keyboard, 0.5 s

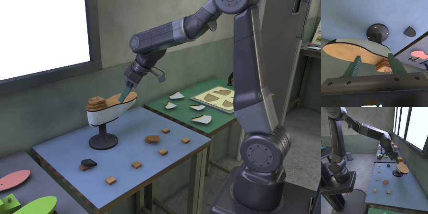R -132 434 1036, -50 86 8, -16 0 -99, 66. Base. Camera 647, 1 42 91, 100 -2 0

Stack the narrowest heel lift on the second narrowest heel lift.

> d48 f41 s3 i1 e31 j1 z6
